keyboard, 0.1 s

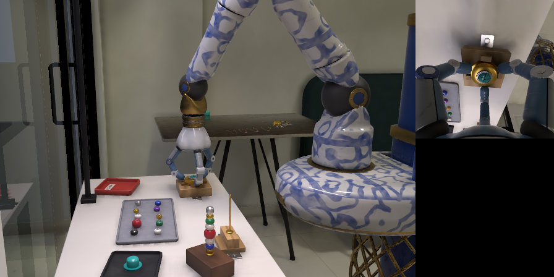R -36 353 1054, 0 100 1, 97 0 -23, 51, tips 0 -33 134, 29 17 134, -29 17 134. Base. Camera 385, 0 22 98, 100 0 0

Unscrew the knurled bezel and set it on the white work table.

-
